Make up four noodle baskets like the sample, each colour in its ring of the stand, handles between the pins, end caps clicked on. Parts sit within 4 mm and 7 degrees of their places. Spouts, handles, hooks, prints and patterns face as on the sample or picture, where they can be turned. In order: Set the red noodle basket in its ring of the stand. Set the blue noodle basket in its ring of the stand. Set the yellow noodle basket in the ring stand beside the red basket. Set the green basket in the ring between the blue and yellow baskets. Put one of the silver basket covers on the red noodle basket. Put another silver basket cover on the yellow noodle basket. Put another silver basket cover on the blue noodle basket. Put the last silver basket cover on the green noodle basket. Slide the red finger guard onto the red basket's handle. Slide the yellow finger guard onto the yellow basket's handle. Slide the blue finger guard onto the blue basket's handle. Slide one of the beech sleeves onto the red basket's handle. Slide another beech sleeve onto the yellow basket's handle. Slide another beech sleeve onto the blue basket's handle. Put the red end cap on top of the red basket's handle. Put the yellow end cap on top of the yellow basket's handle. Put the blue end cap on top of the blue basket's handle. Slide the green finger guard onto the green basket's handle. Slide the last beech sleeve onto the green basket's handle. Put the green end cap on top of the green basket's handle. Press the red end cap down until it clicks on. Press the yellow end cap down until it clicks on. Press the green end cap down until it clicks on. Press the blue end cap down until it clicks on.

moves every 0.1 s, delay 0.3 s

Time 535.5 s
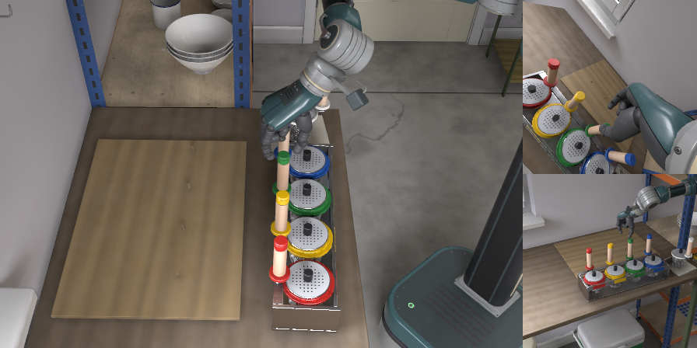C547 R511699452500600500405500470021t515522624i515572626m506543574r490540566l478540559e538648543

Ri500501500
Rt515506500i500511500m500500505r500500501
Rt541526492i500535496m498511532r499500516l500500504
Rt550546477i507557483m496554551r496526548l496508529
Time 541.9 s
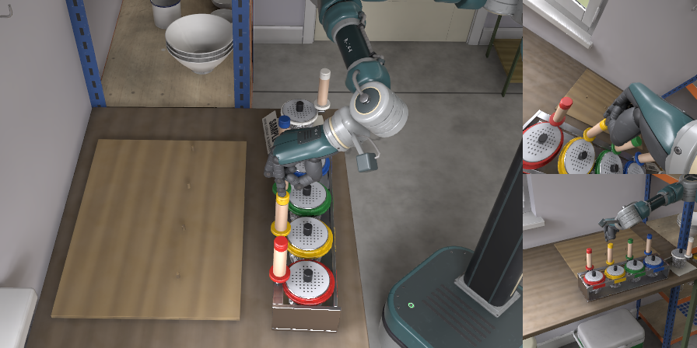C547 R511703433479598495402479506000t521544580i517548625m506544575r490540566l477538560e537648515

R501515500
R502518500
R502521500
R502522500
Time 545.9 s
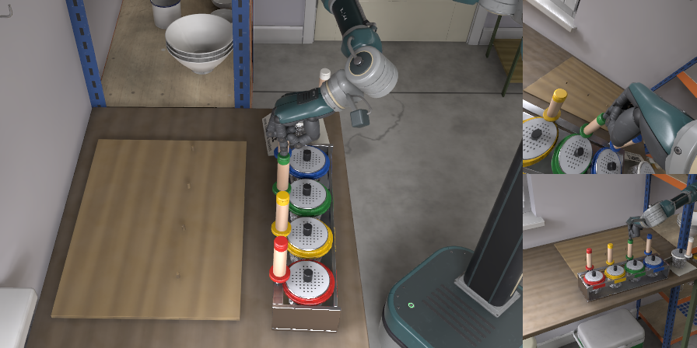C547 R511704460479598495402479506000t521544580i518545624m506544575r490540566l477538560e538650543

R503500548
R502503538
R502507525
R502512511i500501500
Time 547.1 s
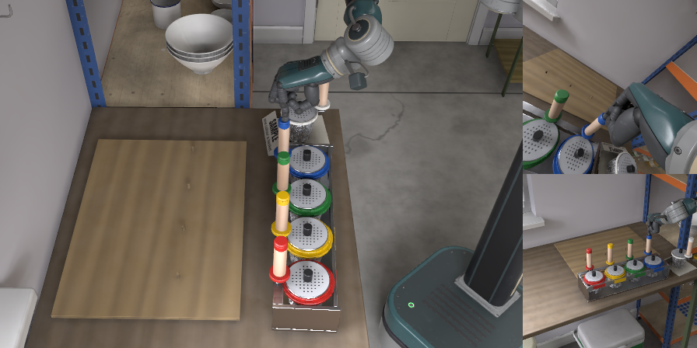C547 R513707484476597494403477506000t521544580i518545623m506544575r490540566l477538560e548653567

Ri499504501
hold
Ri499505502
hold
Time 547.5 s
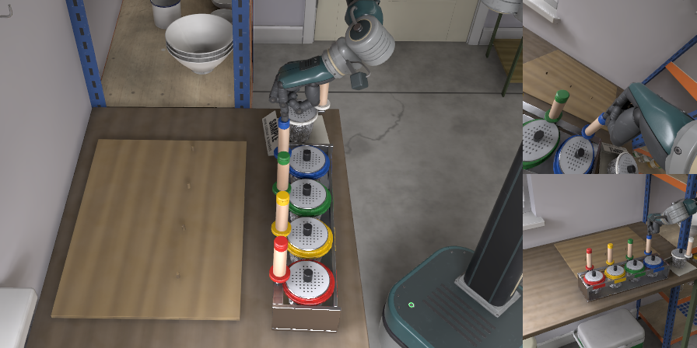C547 R513707484476597494403477506000t521544580i517546624m506544575r490540566l477538560e548653567

hold
R500521501
R500515501i499504501
R501505501i499504501
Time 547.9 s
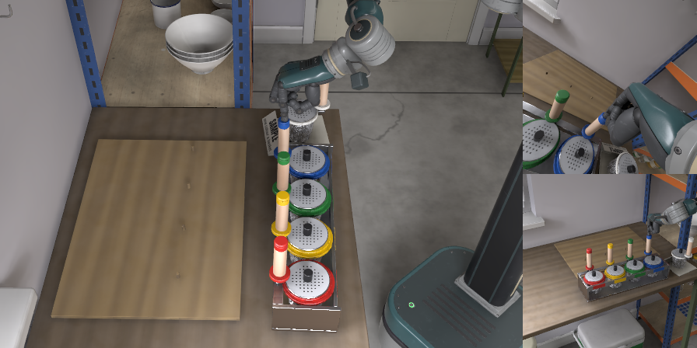C547 R513707484476597494403476506000t521544580i517547624m506544575r490540566l477538560e548653567

R503493499i499503501e500495499
R506480496i499503501e499491497
R516470487e495487489
R530470478i500498500e489487477
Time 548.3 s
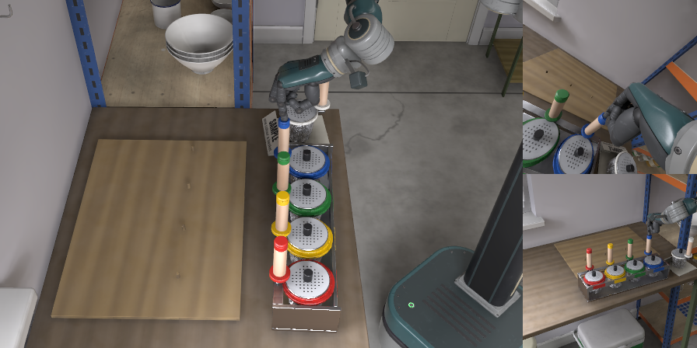C547 R513706484479598495402479506000t521544580i517549625m506544575r490540566l477538560e548653568

R539473471e485485467
R541476467501499500500e484482458
R538479469
R535480473
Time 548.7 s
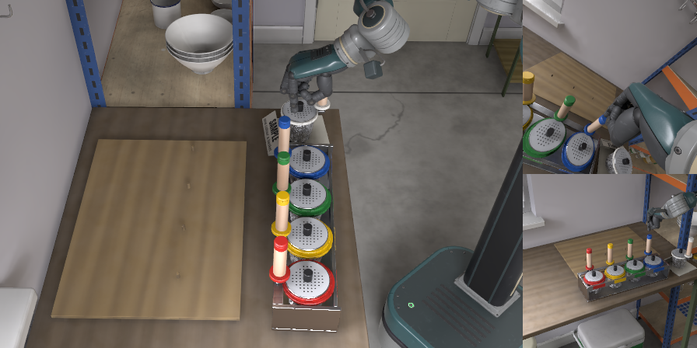C547 R522695477479598495402479506000t521544580i517549625m506544575r490540566l477538560e544647559

R527485480i500501500
R518490487e498487480
R510495494e500489492
hold
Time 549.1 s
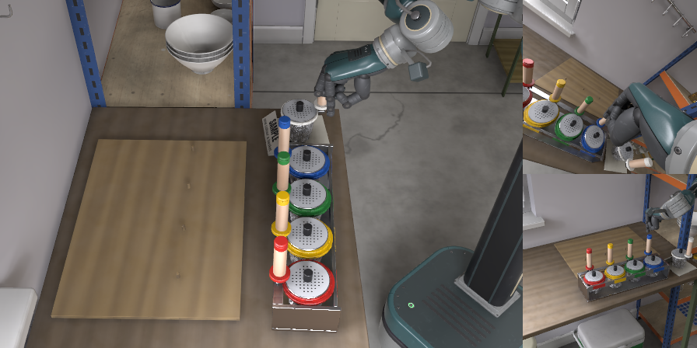C547 R536687465479598496402479505000t521544580i517547624m506544575r490540566l477538560e539641542

Ri500502501
hold
hold
hold
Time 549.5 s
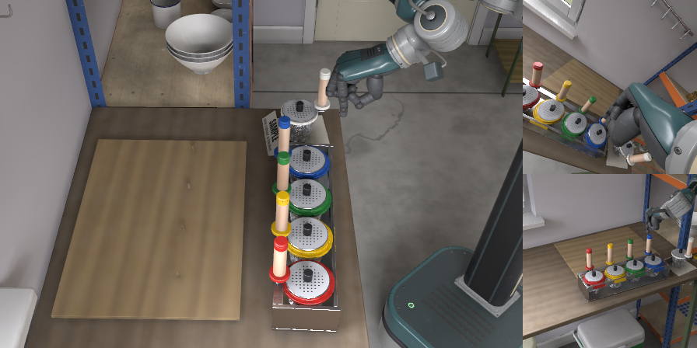C547 R538686464479598496402480505000t521544580i518546624m506544575r490540566l477538560e539638540

hold
hold
hold
hold
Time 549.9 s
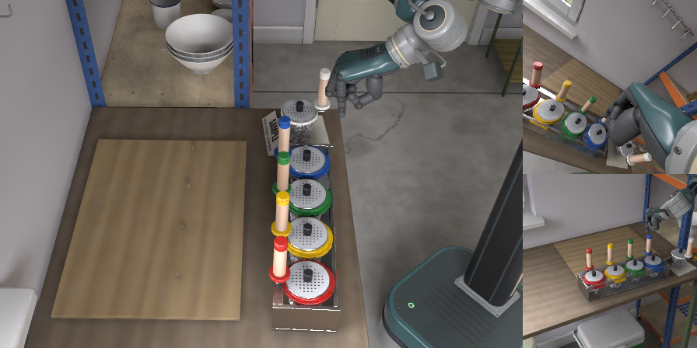C547 R538686464479598496402480505000t521544580i518548625m506544575r490540566l477538560e539638540

hold
hold
hold
hold
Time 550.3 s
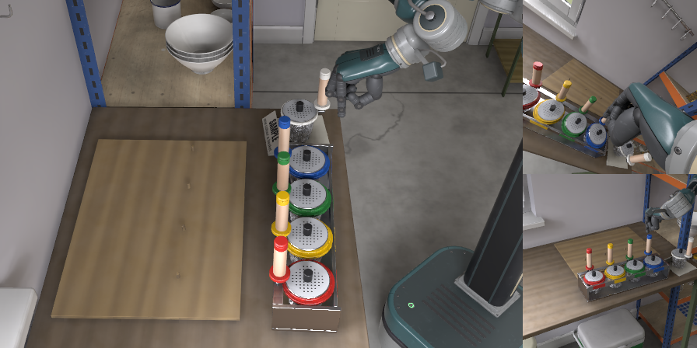C547 R538686464479598496402480505000t521544580i518548625m506544575r490540566l477538560e539638540

hold
hold
hold
hold
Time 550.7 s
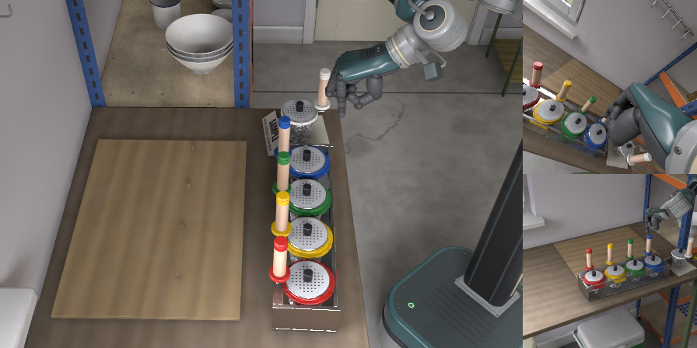C547 R538686464479598496402480505000t521544580i518548625m506544575r490540566l477538560e539638540

hold
hold
hold
hold
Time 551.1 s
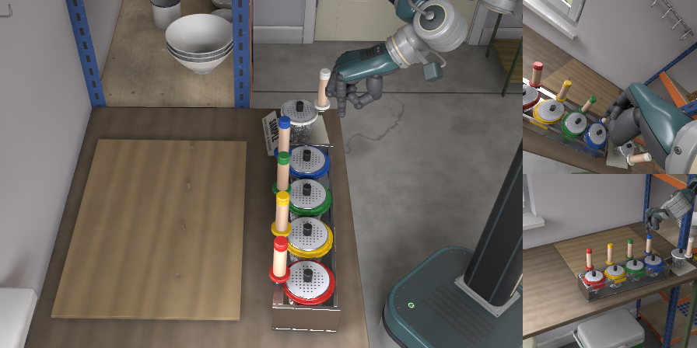C547 R538686464479598496402480505000t521544580i518548625m506544575r490540566l477538560e539638540

done
